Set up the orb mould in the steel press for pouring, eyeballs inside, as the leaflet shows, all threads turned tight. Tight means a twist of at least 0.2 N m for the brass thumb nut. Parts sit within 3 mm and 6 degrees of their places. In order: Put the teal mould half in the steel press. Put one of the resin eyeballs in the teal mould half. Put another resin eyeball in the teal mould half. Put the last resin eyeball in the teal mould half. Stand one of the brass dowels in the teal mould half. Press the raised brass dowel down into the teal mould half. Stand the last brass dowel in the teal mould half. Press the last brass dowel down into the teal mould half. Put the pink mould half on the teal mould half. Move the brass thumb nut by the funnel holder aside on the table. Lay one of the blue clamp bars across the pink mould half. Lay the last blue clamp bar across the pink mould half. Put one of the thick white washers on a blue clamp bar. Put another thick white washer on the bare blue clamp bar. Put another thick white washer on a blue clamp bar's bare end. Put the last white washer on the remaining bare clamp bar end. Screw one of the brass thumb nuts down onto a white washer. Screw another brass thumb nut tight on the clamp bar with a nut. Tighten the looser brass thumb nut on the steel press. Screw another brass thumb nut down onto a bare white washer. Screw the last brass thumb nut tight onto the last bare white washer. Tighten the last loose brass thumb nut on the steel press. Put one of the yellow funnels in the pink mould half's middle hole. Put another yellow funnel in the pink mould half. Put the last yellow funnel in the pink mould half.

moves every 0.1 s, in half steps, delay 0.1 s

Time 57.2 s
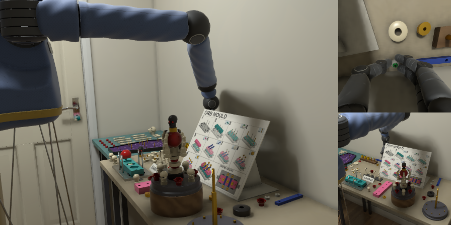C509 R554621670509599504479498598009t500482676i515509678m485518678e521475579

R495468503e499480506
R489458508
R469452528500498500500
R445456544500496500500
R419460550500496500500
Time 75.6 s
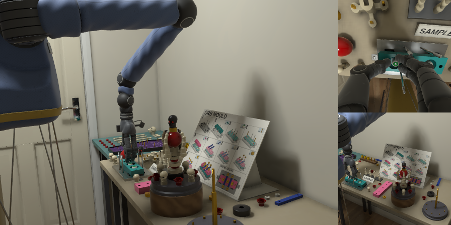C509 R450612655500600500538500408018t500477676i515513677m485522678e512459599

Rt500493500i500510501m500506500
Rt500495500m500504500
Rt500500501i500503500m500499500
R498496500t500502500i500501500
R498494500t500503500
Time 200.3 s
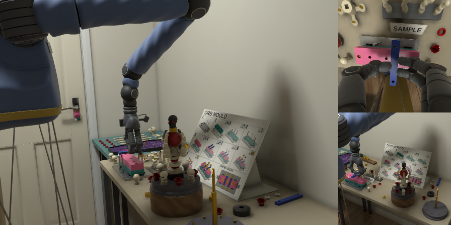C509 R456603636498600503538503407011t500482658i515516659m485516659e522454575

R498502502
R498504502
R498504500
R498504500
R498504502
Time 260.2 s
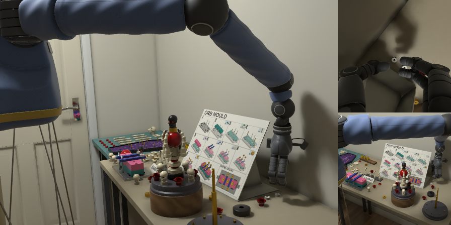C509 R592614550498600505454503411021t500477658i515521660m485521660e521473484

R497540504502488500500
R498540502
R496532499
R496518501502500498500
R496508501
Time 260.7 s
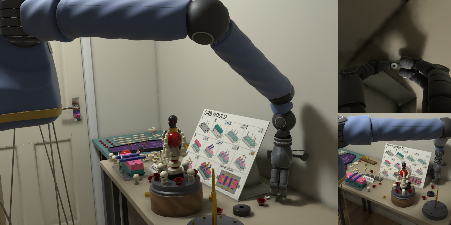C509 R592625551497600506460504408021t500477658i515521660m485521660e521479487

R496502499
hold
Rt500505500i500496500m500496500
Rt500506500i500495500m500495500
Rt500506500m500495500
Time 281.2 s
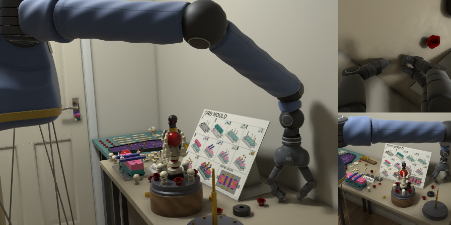C509 R597620537500600500412500547029t500477669i515528673m485527671e519481481

R491474509t500485496i500511494m500510494
R488474512i500502493m500502493
R486476512t500501495i500497493m500497495
R484480514t500505494i500496494m500496496
R484482514i500496497m500496499
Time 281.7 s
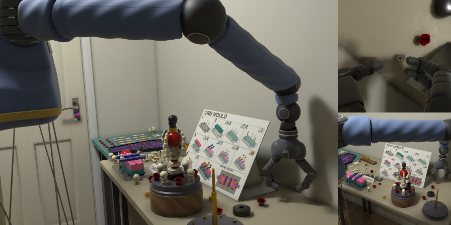C509 R595615539500600500412500547049t500463662i515535662m485534661e518478479

R486486512t500502498i500496499
R486490512t500504500i500495500m500495500
R488494510t500506501i500495500m500495500e504496511
R491496507t500502500i500495500m500495500e504496511
Rt500503499i500498499m500498499e501504506
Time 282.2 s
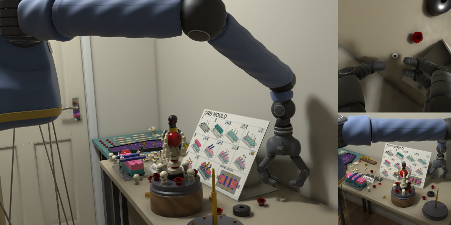C509 R592613542500600500412500547036t500470659i515529660m485528660e518476478

Rt500508496i500494497m500494497
Rt500502500i500498500m500499500
Rt500502499i500496499m500497499
Rt500506498i500492498m500492498
Rt500499500i500500501m500500501
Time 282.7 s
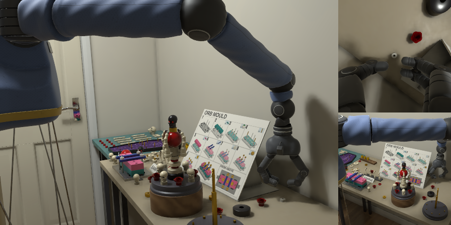C509 R591613542500600500412500547025t500475657i515523659m485523659e518476478

Rt500507498i500494499m500494499
Rt500500503i500501502m500501502
Rt500502501i500498500m500498500
Rt500506498i500494498m500494498
Rt500499501i500501501m500501501
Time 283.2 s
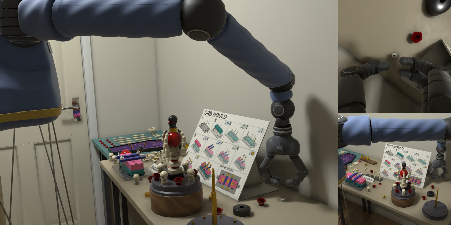C509 R591613542500600500412500547019t500478658i515520659m485520659e518476478

hold
hold
hold
hold
R498506502
R498518500
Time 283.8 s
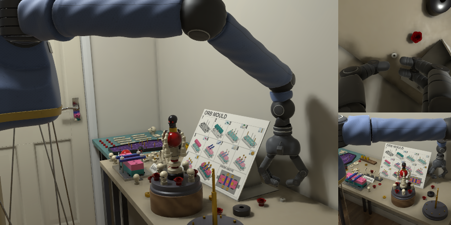C509 R592613542500600500412500547021t500478659i515521660m485520660e518476478

R498534500
R498542500
R496540499
R496530501
R496518501
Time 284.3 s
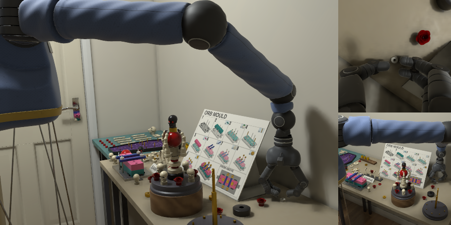C509 R592623542500600500412500547021t500478659i515521660m485520660e519481481

R498508502
R498502500
hold
hold
Rt500505500i500495500m500495500
hold
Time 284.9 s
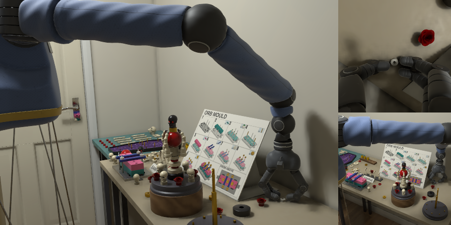C509 R592626542500600500412500547021t500478659i515521660m485520660e519483482

Rt500505500i500495500m500495500
Rt500504500i500495500m500495500
Rt500503500i500495500m500495500
Rt500499500i500498500m500495500
Ri500500499m500495500
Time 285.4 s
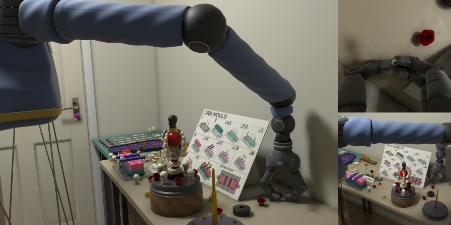C509 R592626542500600500412500547009t500483659i515515661m485514660e519483482

Rm500495500
Rt500502499i500498499m500500499
Rt500504499i500496499m500500499
Rt500504500i500497500m500498500
Rt500502499i500499499m500498500
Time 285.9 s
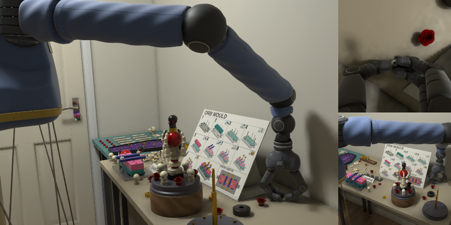C509 R592626542500600500412500547007t500483659i515514660m485509659e519483482

Rt500503498i500498498
Rt500502498i500497498m500499499
Rt500503498i500496498m500498499
R498492502t500503499
R498488502
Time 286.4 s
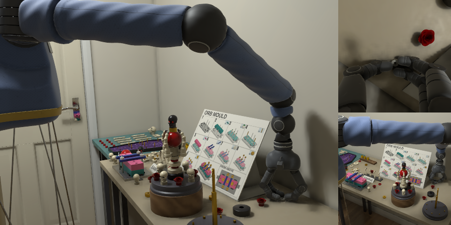C509 R592626542500600500412500547005t500484658i515515660m485507659e519483482

R498482502
R498476500
R495470495
R488466486
R476462474
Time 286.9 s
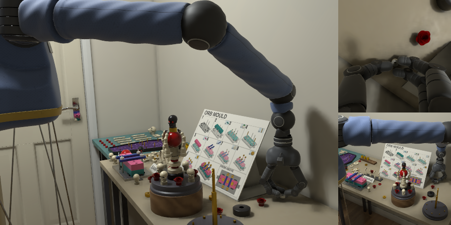C509 R591621541500600500412500547004t500484659i515515660m485506659e518481480

R463456462e485476455
R453452462e476470446
R447452474
R437456488
R424458507
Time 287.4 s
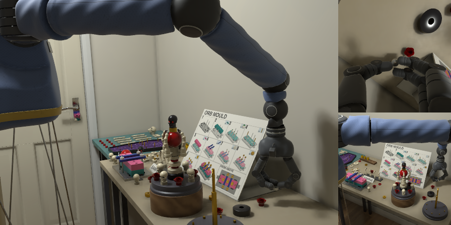C509 R582611533501600500412501547004t500484659i515515660m485506659e512474466

R415462523
R411466541
R408476557
R409486567
R414494574
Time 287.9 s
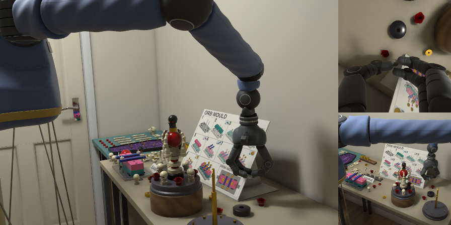C509 R561602540501600500412501547004t500484659i515515660m485506659e508471457

R415496576e521500536
R415496576e523494538
R417496576
R414498574
R418494574
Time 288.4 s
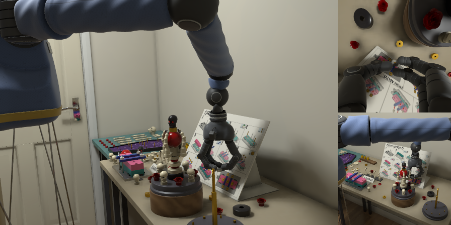C509 R538602560501600500412501547004t500484659i515515660m485506659e513471466

R416498574e526510557
R417498576
R417496576
R416498574500498502500
R416496574e525514573
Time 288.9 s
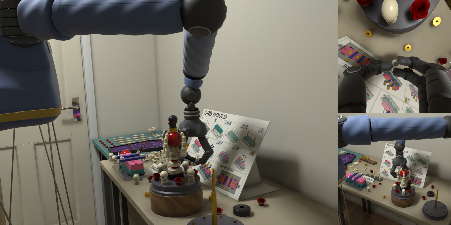C509 R517602580501600500412501547004t500484659i515515660m485506659e520474481

R415496576e526508581
R415496576
R415496576
R418494574e516512595
R413494576e517482614
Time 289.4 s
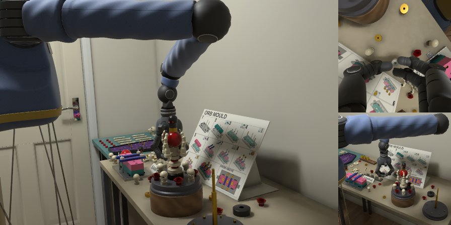C509 R495601599501600500412501547004t500484659i515515660m485506659e526477505

R416494574e512478617
R416494574e505498612
R418492572e501508601
R418492574e496510605
R418492574
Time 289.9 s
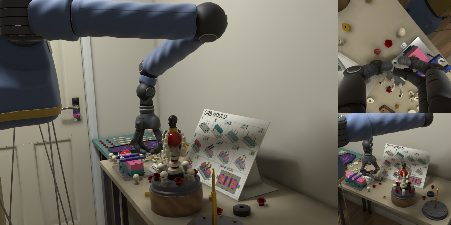C509 R474600619500600500412501547004t500484659i515515660m485506659e529475538

R415488576
R418490574e480486616
R418492570e473466623
R427494564e474474603
R439496553
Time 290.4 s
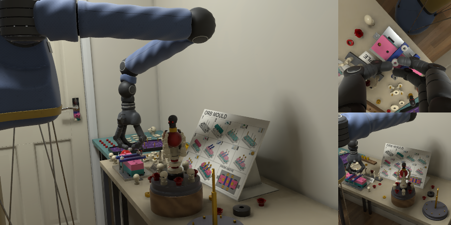C509 R452599639501600500412501547004t500484659i515515660m485506659e524474571

R456498538
R472500524
R484500512
hold
hold
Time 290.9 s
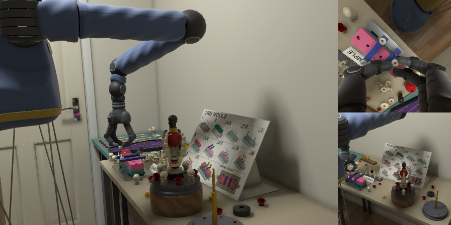C509 R442599648500600500412500547004t500484659i515515660m485506659e519474585

hold
hold
Rt500502499i500495497
hold
hold
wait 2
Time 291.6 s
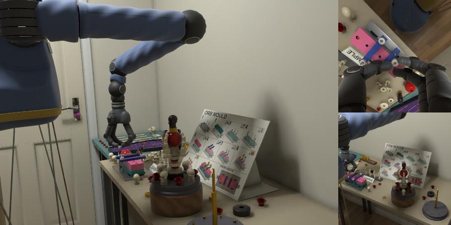C509 R442599648500600500412500547004t500484659i515515660m485506659e519474585

R498500502
hold
hold
hold
R493500495500500498500e497490506
R490502488501500494500e491474521
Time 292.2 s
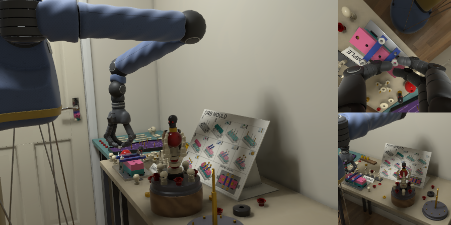C509 R442599648500600500412500547004t500484659i515515660m485506659e519475585

R488506486500500490500e489472533
R490510488500500490500e487478534
R493512493e492490523
R496508497
hold
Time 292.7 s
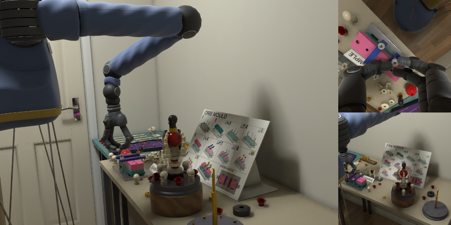C509 R440601645507600500412506547004t500484659i515515660m485506659e515469593

R498502500
hold
hold
hold
hold
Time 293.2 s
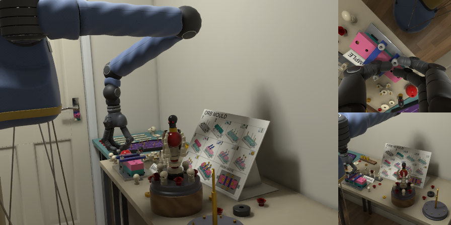C509 R440602645506600500412506547004t500484659i515515660m485506659e515469593

R498498502
hold
R498500502
R498504502
R496504501
R496504501
hold
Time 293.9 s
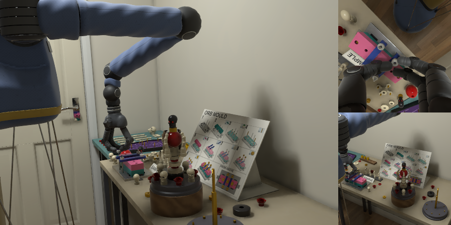C509 R440603645506600500412506547004t500484659i515515660m485506659e515470593

R498500500
hold
hold
hold
hold
R498504502
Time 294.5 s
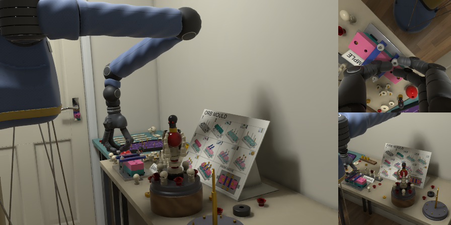C509 R440603645506600500412506547004t500484659i515515660m485506659e515471593

R498510502
R498512502
R498512502
R498510502
R498506500
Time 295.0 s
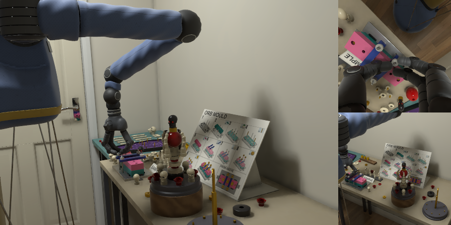C509 R440606645506600500412506547004t500484659i515515660m485506659e515473593

R496502499
hold
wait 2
Rt500501499i500498499
Rt500501500i500499500
Rt500498500i500502500m500502500
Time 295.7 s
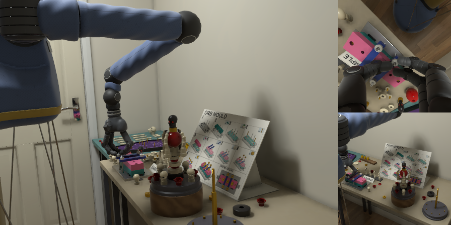C509 R440607645506600500412506547004t500484659i515515660m485506659e515474593

Rt500497500i500503500m500503500
Rt500495500i500505500m500506500
Rt500493500i500508500m500515501
Ri500505500
hold
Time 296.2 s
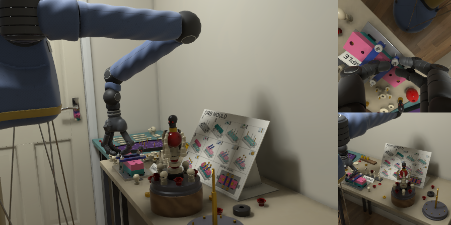C509 R440607645506600500412506547021t500477659i515522660m485518659e515474593

hold
hold
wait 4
R498486502
R498472502
R500464502500496500500
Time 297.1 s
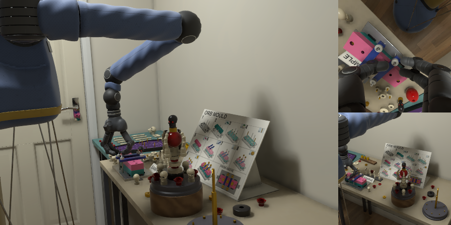C509 R440606645506600500412506547024t500475659i515523660m485522660e515473593

R501462504500492500500
R501476504
R500490502
hold
hold
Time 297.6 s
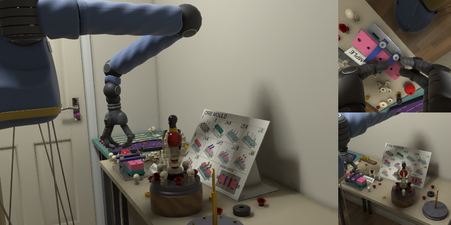C509 R441600645506600500410505544024t500475659i515523660m485522660e516468592

Rt500498502i500503502m500503503
Rt500484513i500517513m500517513
Rt500463519i500542520m500542520
Rt500446516i500556516m500556516
Rt500448506i500550506m500551506
Rt500467499
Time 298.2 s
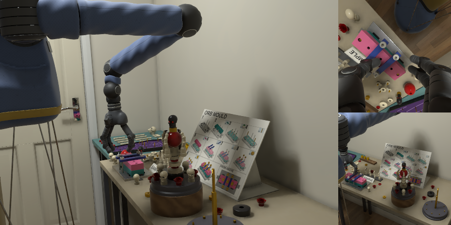C509 R441600645506600500410505544094t500442678i515559680m485558680e516468592

Rt500484497i500514497m500515497
hold
hold
R501488504500490500500t500508500i500492500m500492500
R510476512500478500500t500512500i500488500m500488500e503472492
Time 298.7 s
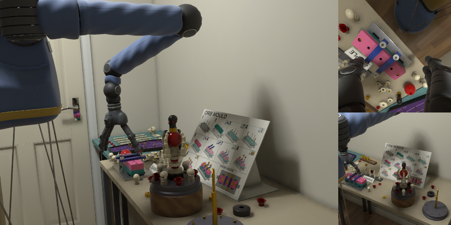C509 R441600645506600500410505543152t500408677i515590678m485590678e516467592

R532470527500456500500t500511500i500488500m500488500e507458483
R552472544500436502500t500509499i500490499m500489499e510448473
R567478553500428502500t500507500i500489500m500489500e505440479
R570486555500426502500t500506500i500489500m500489500e502450484
R568492555500424502500t500506500i500488500m500488500e502466486
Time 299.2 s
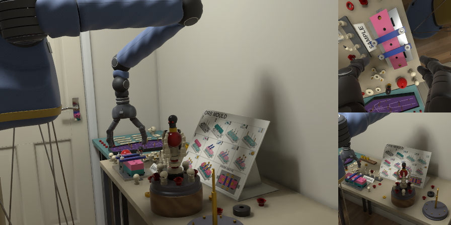C509 R451594653505600502400505501127t500424677i515573678m485573678e517456589

R568496555500424500500t500507500i500488500m500488500e502476490
R568500555502424500500t500507499i500488500m500488500e499480496
R570502557500422500500t500508499i500488500m500488500e495478505
R570506557500422500500t500508500i500488500m500488500e489482517
R570508559500420500500t500509500i500488500m500488500e486482524
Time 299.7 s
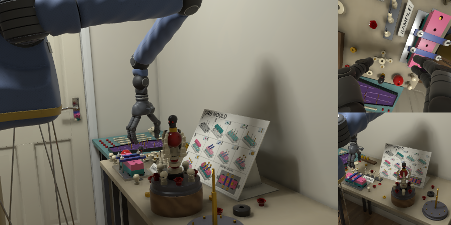C509 R470593668501600503423503436099t500434677i515555678m485556678e516448589

R572510558500420500500t500510500i500488500m500488500e483484530
R572514558500418498500t500510500i500488500m500488500e478488541
R576518560500416498500t500510500i500488500m500488500e472492550
R576522560500414498500t500512500i500488500m500488500e467496558
R574530560500414498500t500512500i500488500m500488500e462504565
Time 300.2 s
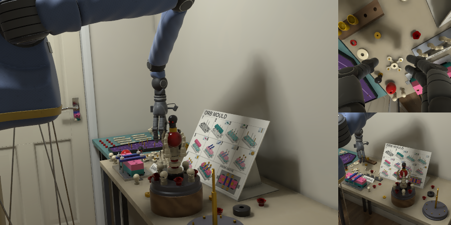C509 R490597683499600501487501401068t500448677i515538678m485538678e510444599

R566536555500418498500t500512500i500495500m500495500e464518561
R550540542502428498500t500512500i500495500m500495500e481544542
R532542527503444496500t500512500e497560520
R516536513503464496500t500501500m500498500e505556505
R503524505502480498500t500509498i500491498m500491498e506542499
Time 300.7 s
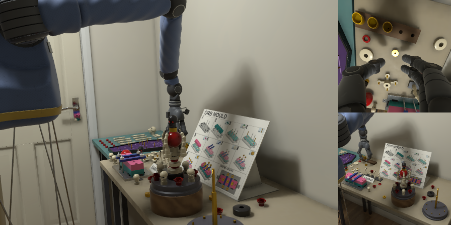C509 R506607696499600500553500415039t500466677i515527678m485527678e503450611

R498510500t500504500i500499500m500499500e504526499
Rt500511497i500493498m500493498
Rt500521493i500487495m500487495
Rt500500501i500503501m500503501
Ri500507502
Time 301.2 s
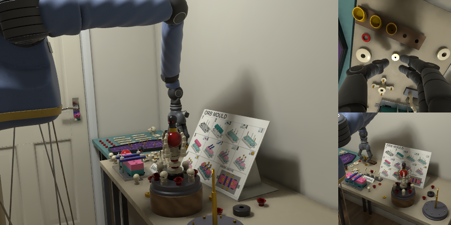C509 R507610696500600500560500420019t500478674i515519676m485519676e504454611

hold
hold
hold
R498498500
R498506500e499522504
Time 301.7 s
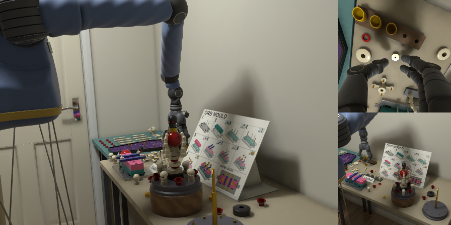C509 R507611696500600500560500420030t500473677i515526678m485526678e504454611

R500516502e504534499
R500530502e507556495
R500538502e509566491
R496538499e507562493
R498528500e505550495
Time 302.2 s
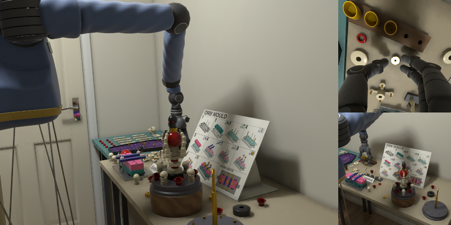C509 R507619697499600500560500420031t500473677i515526678m485526678e506466609

R496516499e503536494
R496510499e503532494
Re502522500
hold
hold
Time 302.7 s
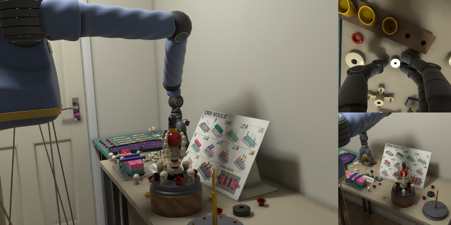C509 R507621697500600500560500420031t500473677i515526678m485526678e507472607

Rt500505500i500496500m500495500
Ri500495500
Rt500505500m500495500
Rt500505500i500495500m500495500
Rt500505500i500495500m500495500
Rt500505500i500495500m500495500
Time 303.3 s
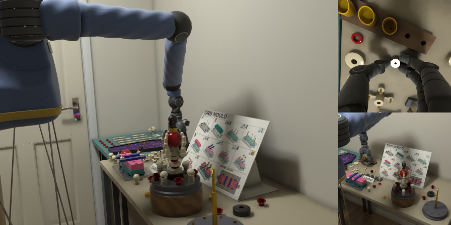C509 R507621697500600500560500420020t500478677i515521678m485521678e507472607

R498500500t500500499i500495500m500499500
Rt500503499i500499500m500497499
Rt500508497i500496498m500494498
Rt500513495i500494497m500491497
Rt500513495i500492497m500490497
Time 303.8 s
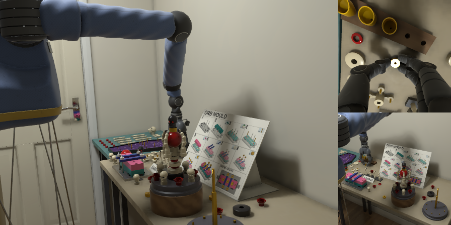C509 R507621696500600500560500420016t500480677i515517678m485519678e507472607

hold
Ri500491497m500490497
hold
hold
R498486502
R498472500500498500500
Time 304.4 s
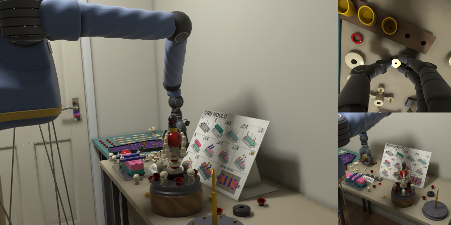C509 R507621696500600500560500420013t500482676i515517678m485518678e507472607

R497454495500492500500
R491444491500482500500
R480440475498474500500
R468446457498466500500
R455450436500458500500
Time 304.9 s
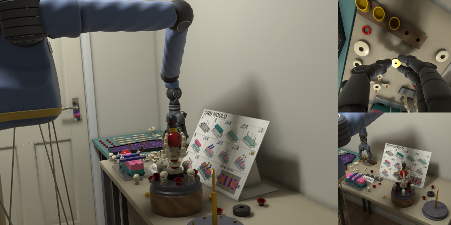C509 R505609693500600500571500430013t500482676i515517678m485518678e509461605

R447454423500452500500
R440458416498448500500
R438464414498448500500
R437468411498448500500
R437470411498448500500
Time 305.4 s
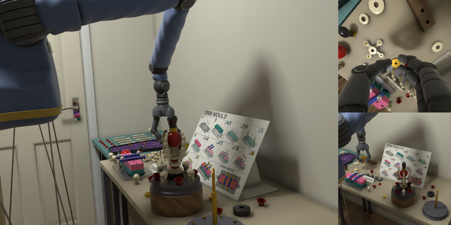C509 R490599671502600500595498468013t500482676i515517678m485518678e512443594

R437474411498448500500e503450468
R437480411500448502500e500456472
R437484411498450500500e502464474
R440490416498452500500e501478480
R450498430498460500500e502486484
